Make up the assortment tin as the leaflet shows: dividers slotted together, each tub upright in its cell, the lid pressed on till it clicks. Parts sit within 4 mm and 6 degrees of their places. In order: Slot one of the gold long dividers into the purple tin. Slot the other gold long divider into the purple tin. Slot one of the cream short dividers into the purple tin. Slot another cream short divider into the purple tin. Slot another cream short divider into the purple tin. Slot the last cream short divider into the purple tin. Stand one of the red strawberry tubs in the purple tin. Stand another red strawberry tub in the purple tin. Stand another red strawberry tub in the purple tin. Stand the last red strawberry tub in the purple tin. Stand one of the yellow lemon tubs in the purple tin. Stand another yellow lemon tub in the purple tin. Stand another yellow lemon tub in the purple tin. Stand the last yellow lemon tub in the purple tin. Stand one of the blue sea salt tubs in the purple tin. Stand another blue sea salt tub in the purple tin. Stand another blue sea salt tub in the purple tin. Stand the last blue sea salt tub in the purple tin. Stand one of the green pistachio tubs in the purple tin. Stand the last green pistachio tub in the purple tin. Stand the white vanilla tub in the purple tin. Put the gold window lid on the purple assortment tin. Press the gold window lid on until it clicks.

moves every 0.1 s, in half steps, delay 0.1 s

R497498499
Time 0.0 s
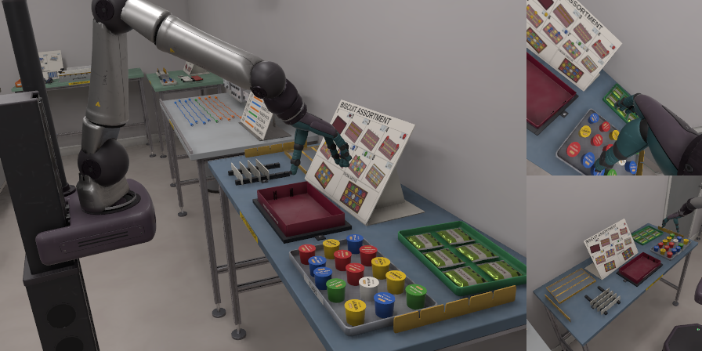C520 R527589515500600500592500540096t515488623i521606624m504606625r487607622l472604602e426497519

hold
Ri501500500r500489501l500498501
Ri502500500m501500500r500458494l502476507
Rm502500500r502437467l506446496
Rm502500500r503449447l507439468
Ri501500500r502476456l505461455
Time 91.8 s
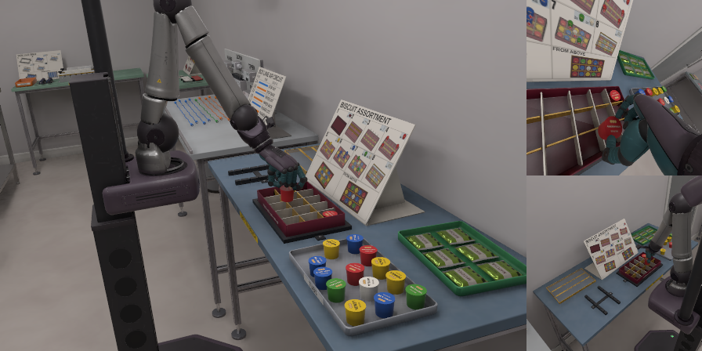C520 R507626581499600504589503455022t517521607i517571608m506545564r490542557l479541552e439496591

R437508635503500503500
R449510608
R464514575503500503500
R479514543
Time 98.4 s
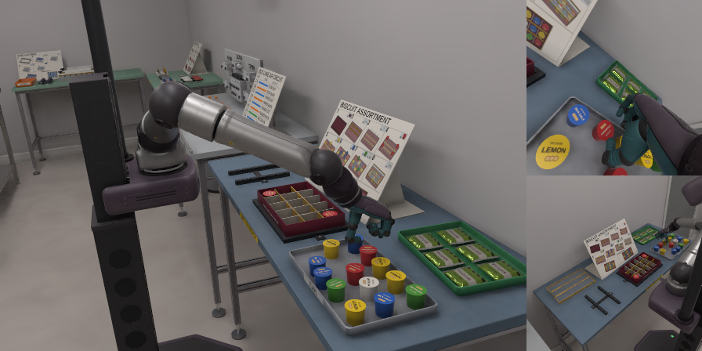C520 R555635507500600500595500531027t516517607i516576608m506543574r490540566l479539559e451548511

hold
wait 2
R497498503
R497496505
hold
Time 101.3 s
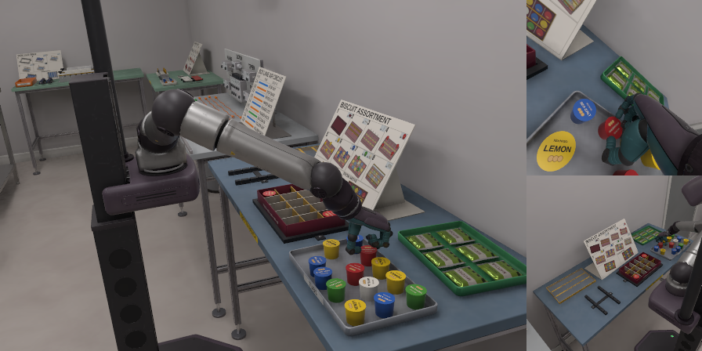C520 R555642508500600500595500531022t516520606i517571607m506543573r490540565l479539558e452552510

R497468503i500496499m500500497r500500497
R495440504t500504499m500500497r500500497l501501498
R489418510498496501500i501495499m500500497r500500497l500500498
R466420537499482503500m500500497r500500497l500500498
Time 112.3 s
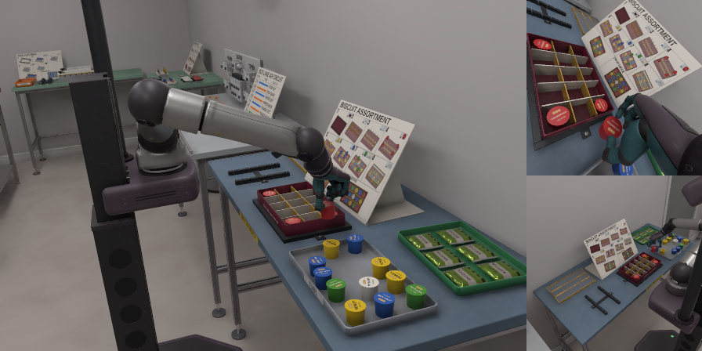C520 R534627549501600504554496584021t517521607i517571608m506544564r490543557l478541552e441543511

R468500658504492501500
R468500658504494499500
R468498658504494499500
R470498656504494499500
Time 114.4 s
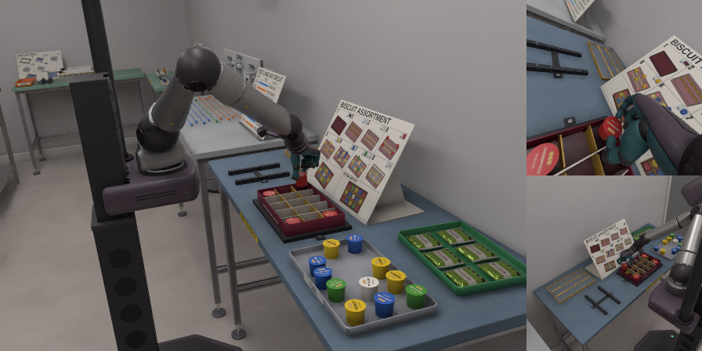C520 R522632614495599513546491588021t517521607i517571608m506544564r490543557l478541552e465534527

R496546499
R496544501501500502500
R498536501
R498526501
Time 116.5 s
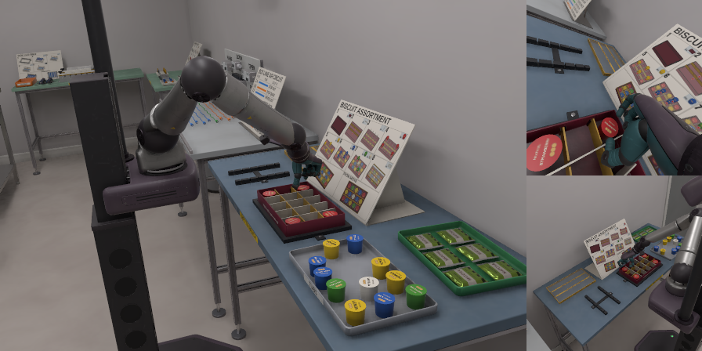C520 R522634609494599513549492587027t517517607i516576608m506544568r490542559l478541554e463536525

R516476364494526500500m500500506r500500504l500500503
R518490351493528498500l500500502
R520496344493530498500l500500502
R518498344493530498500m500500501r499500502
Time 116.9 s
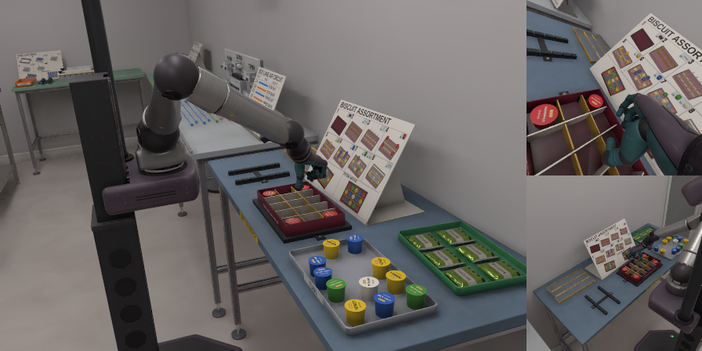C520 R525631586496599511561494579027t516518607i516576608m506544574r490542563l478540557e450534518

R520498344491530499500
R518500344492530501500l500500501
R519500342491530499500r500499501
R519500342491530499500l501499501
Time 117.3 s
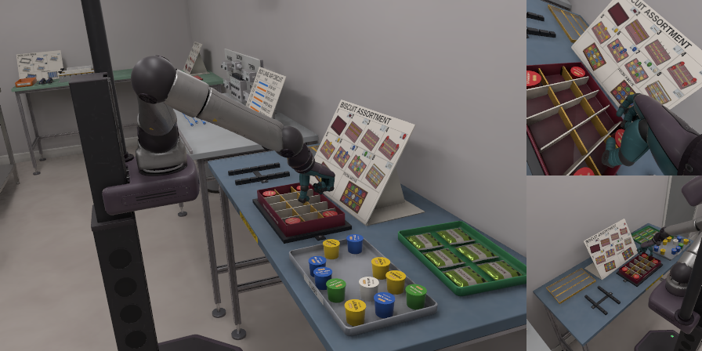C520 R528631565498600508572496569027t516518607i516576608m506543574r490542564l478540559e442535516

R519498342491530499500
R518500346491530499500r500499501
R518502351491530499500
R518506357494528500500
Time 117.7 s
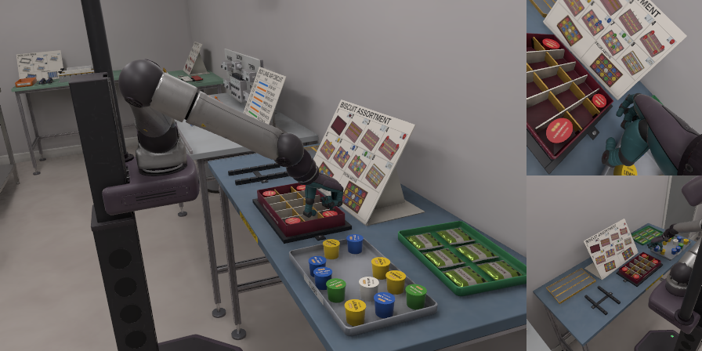C520 R532632536500600503584499555027t516518607i516576608m506544574r490540566l479539560e435536513

R515510379494524500500
R510514410496518499500
R505516446496512499500e499520490
R502514474e499516492
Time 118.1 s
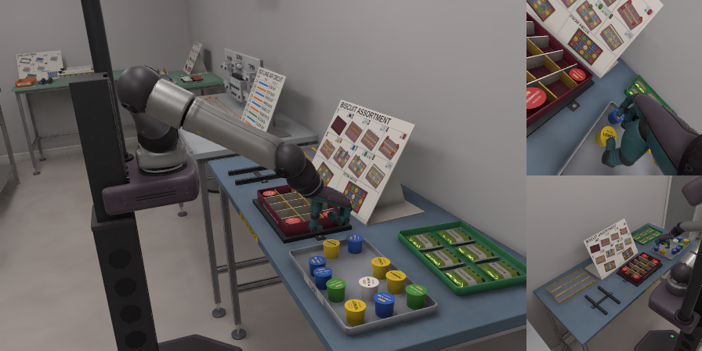C520 R534633521500600501589500546027t516518607i516576608m506543574r490540566l479539560e435539511

R501510489e501510496
hold
hold
hold
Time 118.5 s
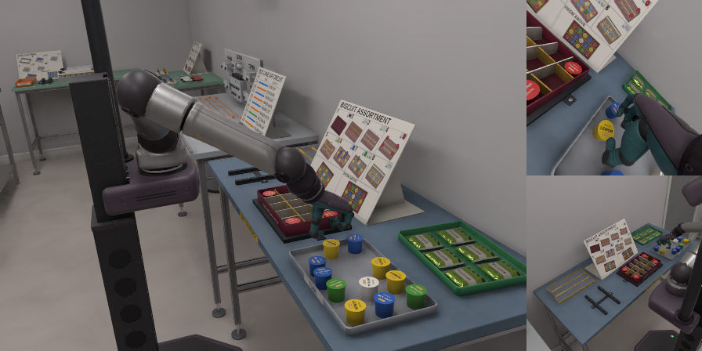C520 R535635518500600500590500544027t516518607i516576608m506544574r490540566l479539560e435541510

hold
R499506503t500498500i500501499
R499516503
R499528503
R499536503
R499532503
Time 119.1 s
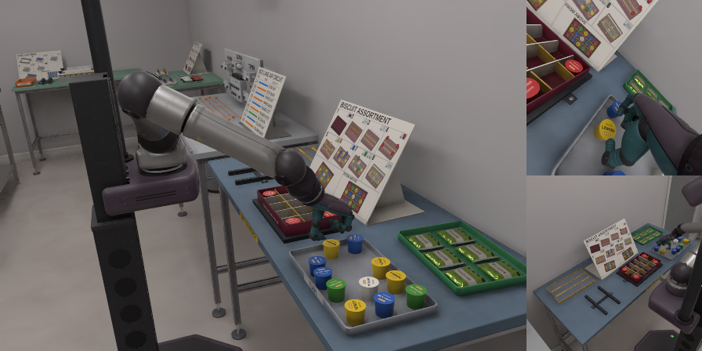C520 R534637518500600500590500544029t516516607i516577607m506543574r490540566l479539560e435542510

R499526503
hold
hold
hold
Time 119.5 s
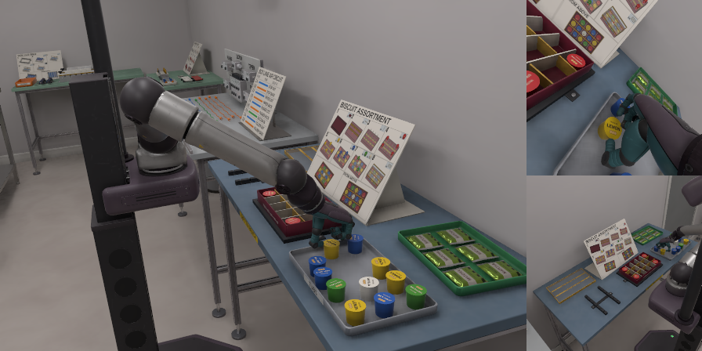C520 R535642518500600500590500544029t516516607i516577607m506544574r490540566l479539560e436545509

R498500501
hold
hold
Rt500505499i500495500
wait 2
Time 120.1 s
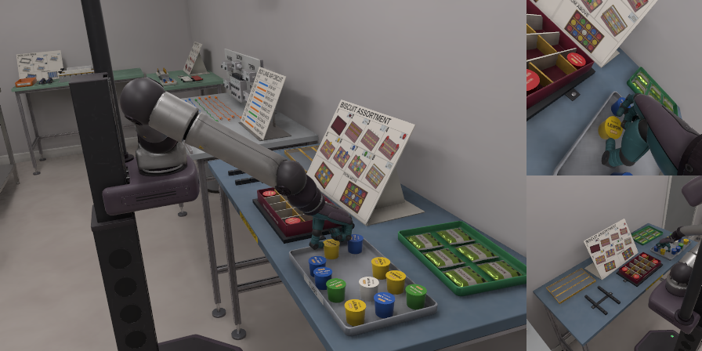C520 R535642518500600500590500544026t516518606i516575607m506544574r490540566l479539560e436545509

Rt501503500i501495500
hold
Rt500498500i500500501
Rt500501499i500498499m500500499r500500499l500500499
Rt499503499i500497498m500500497r500500497l500500497
R499492503t500503500l501500497
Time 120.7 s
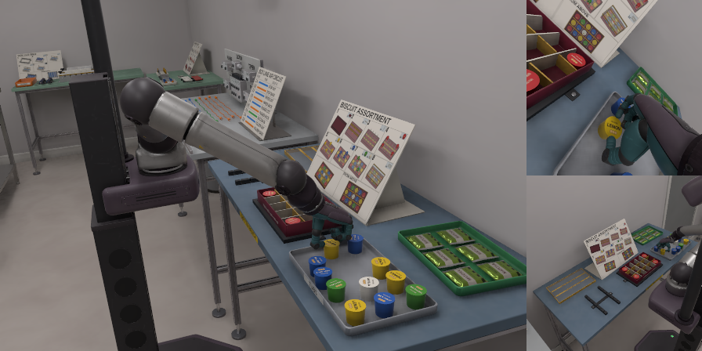C520 R535642518500600500590500544022t516520606i517571607m506544573r490540565l479539559e436545509

R499478503t500504499i500496499m500500497r500500497
R497452505i501495499m500500497r500500497l501501497
R497424509499502498500m500500497
R491416535500514500500t500503499m500500497r500500497
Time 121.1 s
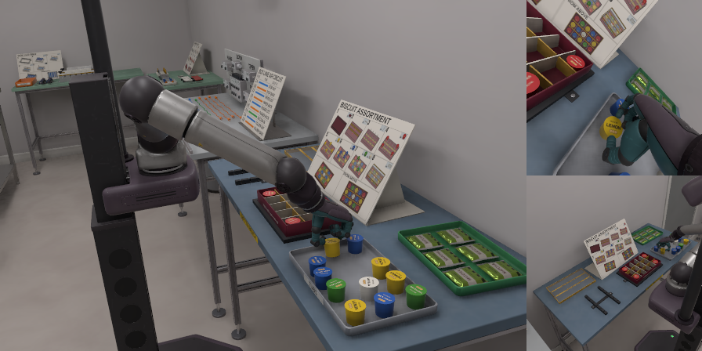C520 R534638518500600500590500544021t516521606i517572608m506544569r490540561l479539555e435541510

R482426573502534499500m500500497r500501497l500501498
R474452612504552501500
R468476637504564501500m500501498
R465492642506566500500
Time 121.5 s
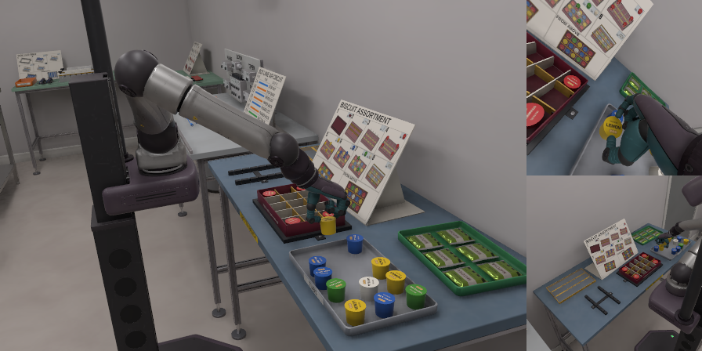C520 R533628527500600501595499531021t516521607i517571608m506544566r490541558l479541553e434528519

R466500632504562499500m500501499r500501499l500501499
R468502614504556499500
R475504589502544499500
R481506563501532497500
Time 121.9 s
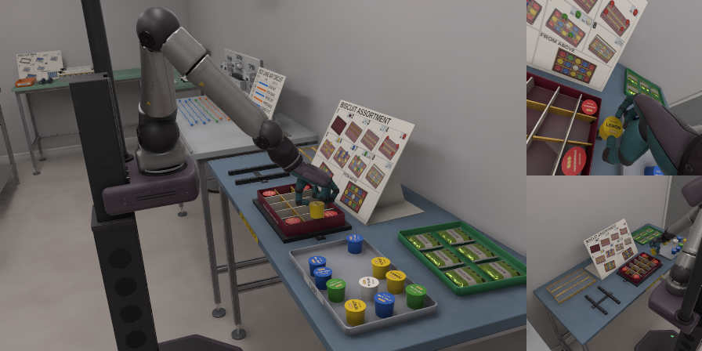C520 R528628549501600503600499497022t516521607i517571608m506545565r490542558l478541552e443508544

R489508535
R493508517500510500500
hold
hold
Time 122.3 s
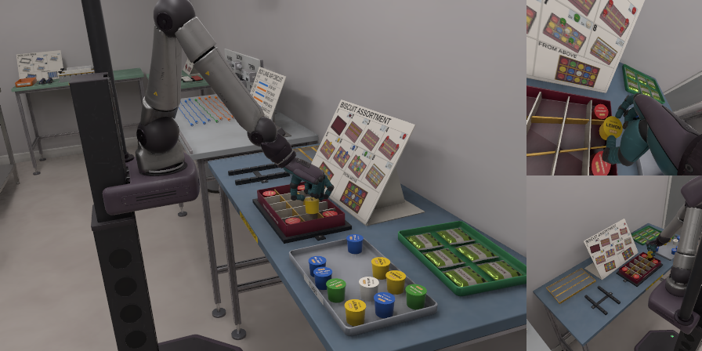C520 R525629557502600504599499483022t516521607i517571608m506545565r490542557l478542552e449504558

R498500501500500500500
hold
hold
hold
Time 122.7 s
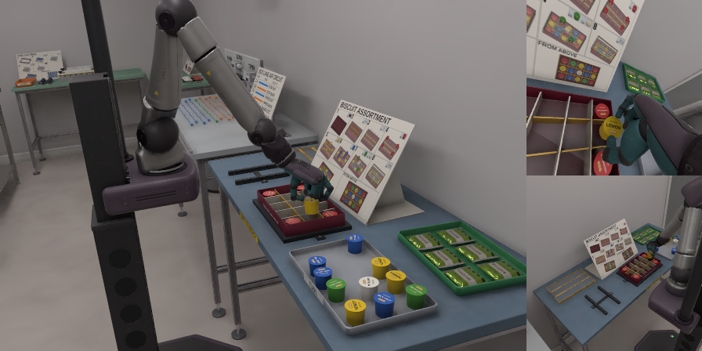C520 R525630557502600504598499483022t516521607i517571608m506545565r490542557l478542552e450504559

hold
hold
R499500498
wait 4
R497510499512500498500
R496522499522500495500
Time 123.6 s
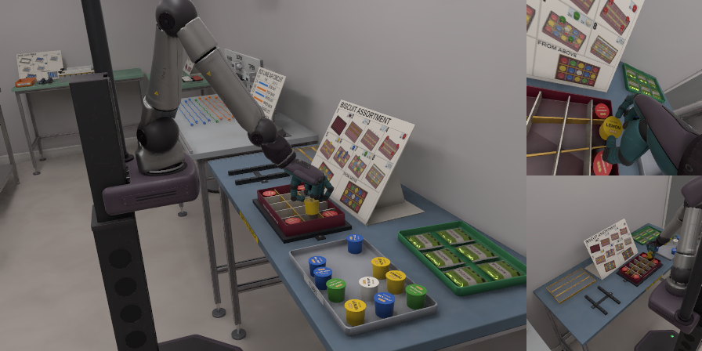C520 R525630557502600504598499483022t516521607i517571608m506545565r490542557l478542552e450504557

R497534499523500494500
R497540499
R500544500
R499546503
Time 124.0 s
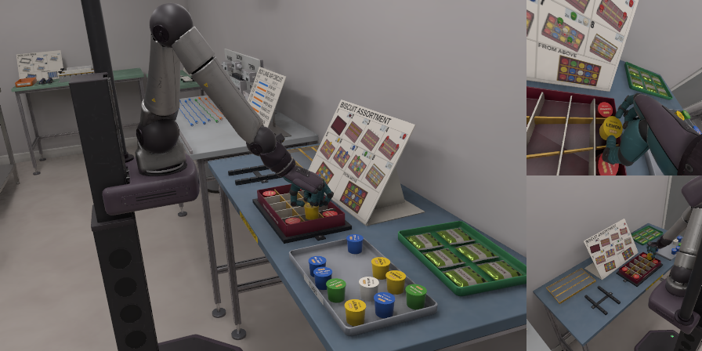C520 R525635557504599515598499482022t516521607i517571608m506545565r490542557l478542552e450511544

R499538503
R498530501
hold
hold
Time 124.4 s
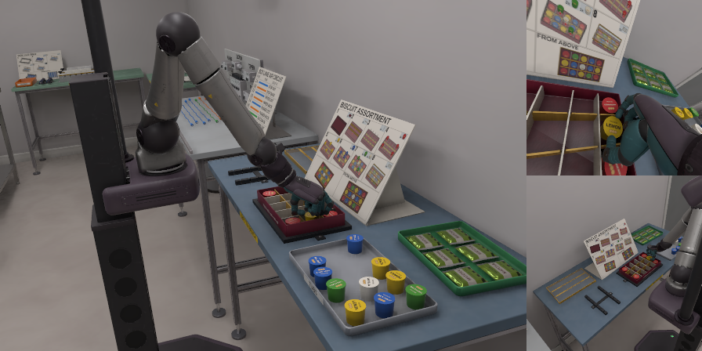C520 R525641557504599515598499483022t516521607i517571608m506545565r490542557l478542552e453515541

R498502501
hold
hold
Rt500502500i500498500
Rt500500501i500499500
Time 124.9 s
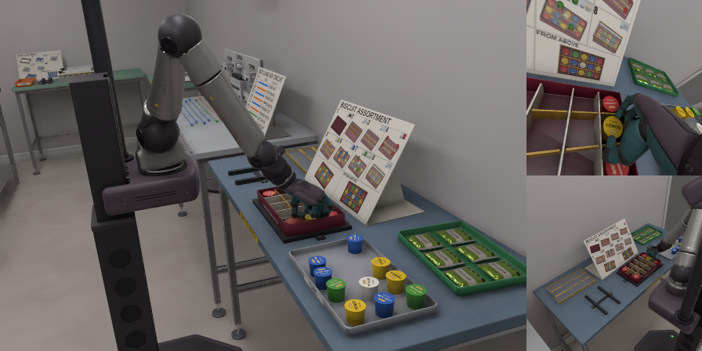C520 R525642557504599515598499483022t517521606i517572608m506545565r490542557l478542552e454515541

Rt500498500i500502500
Rt499496500i500504499
Ri500504500
hold
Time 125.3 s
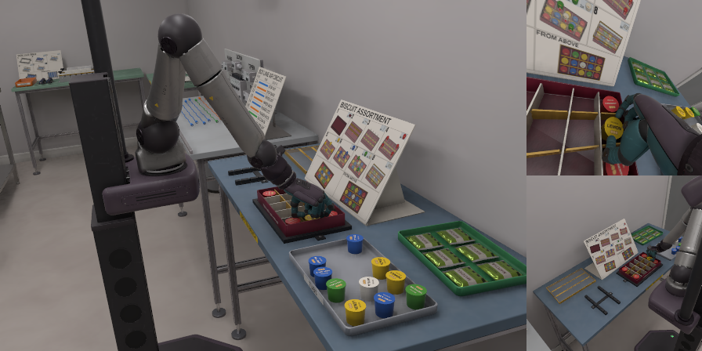C520 R525642557504599515598499483023t516521606i517573608m506545565r490542557l478542552e454515541

R498492501t499497500
R496478501t500496500
R504460486498502501500
R517442463496506501500t500499500m500499502r500500502l500499501
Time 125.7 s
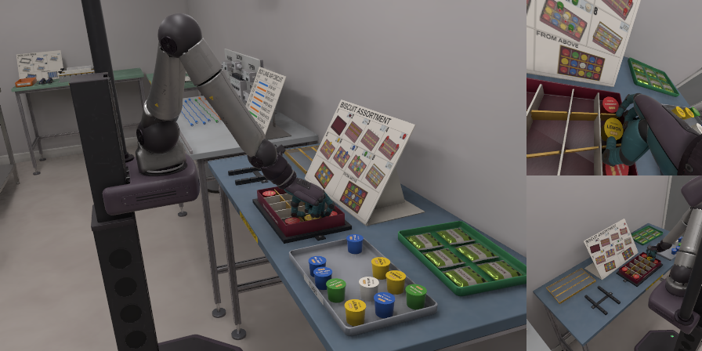C520 R525640557504599515598499482028t516517607i517576608m506545565r490542557l478542552e452513542

R535444429494510502500t500501500i499500500m500499505l500498504
R552458398494514502500m500500506r500499506l500499503
R564476377492516503500m500500506l500500503
R571490365493518504500m500500504r500500503l500500503
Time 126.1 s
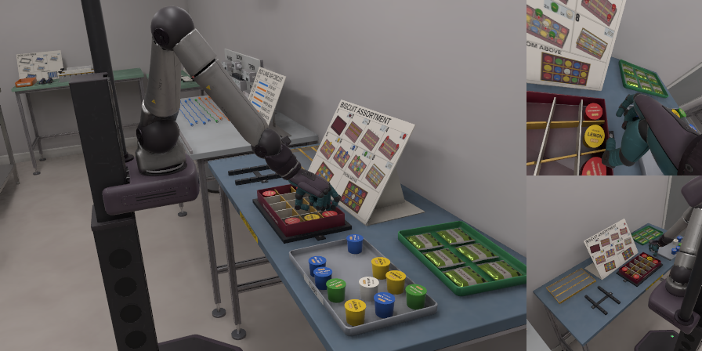C520 R531632546504599512597499477027t516518607i516576608m506544570r490541562l478540555e450511544

R573496360491518505500m500499503r500500502l500500502
R573498358491520503500r500500502l500500502
R573498358489520504500m500500501
R571498360489520504500l501500501
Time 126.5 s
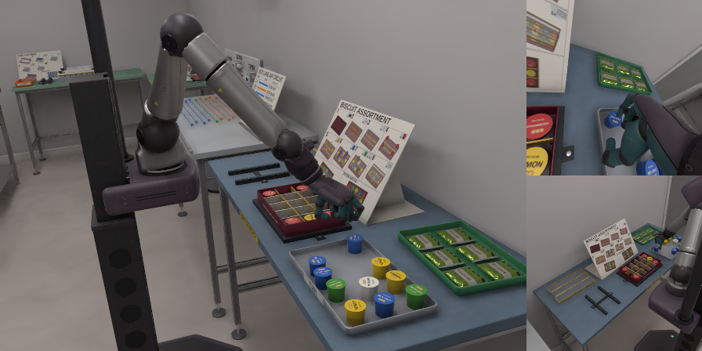C520 R543632524502600508595500467027t516518607i516576608m506543574r490541565l478540558e458517541

R570500363489518504500r500499501
R568504368490516501500l501499501
R558508388492514501500
R542512417494512500500
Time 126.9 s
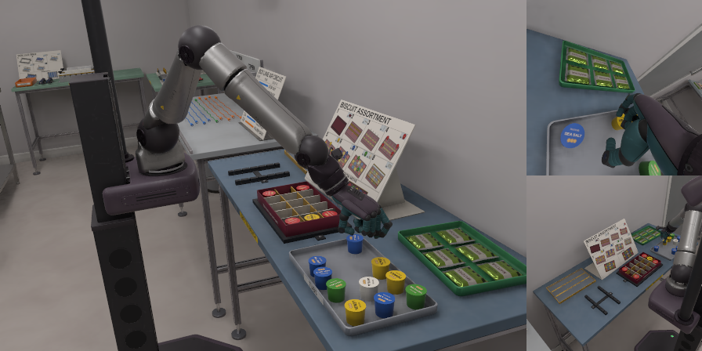C520 R555632502500600503591501458027t516518607i516576608m506544574r490540566l479540559e468525538

R523514450
R511512475496504499500
hold
R499504498
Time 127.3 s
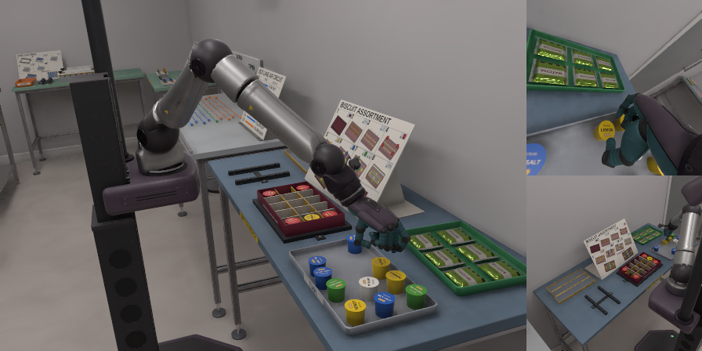C520 R559635493500600501589500455027t516518607i516576608m506544574r490540566l479539559e471530537

hold
R498500501500500500500
hold
hold
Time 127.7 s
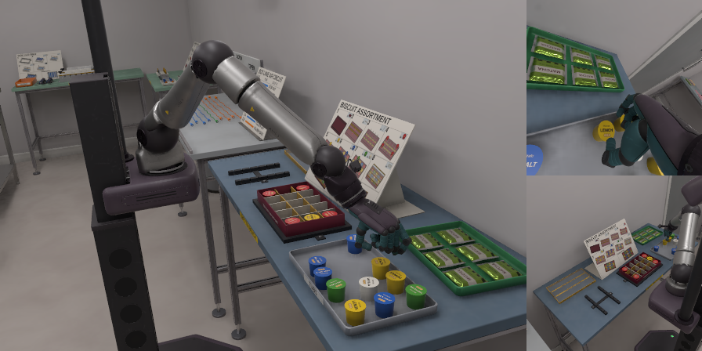C520 R559635493500600500589500455027t516518607i516576608m506544574r490540566l479539559e472530537

hold
hold
hold
R497496503
R495496504
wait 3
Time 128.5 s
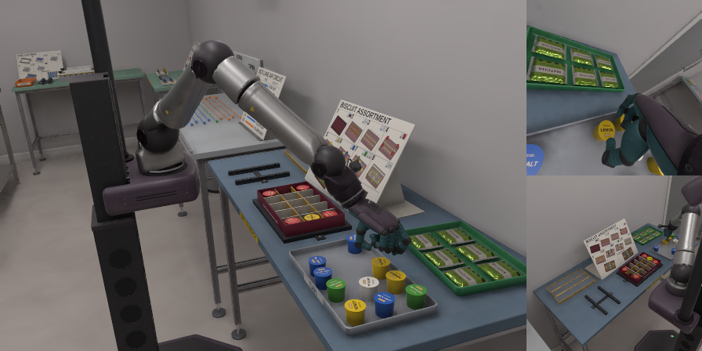C520 R559635493500600500589500455027t516518607i516576608m506544574r490540566l479539559e471530537

R498504501t500499500i500502499
R496512501
R496526501i500502500
R496532501t500499500
R496532501
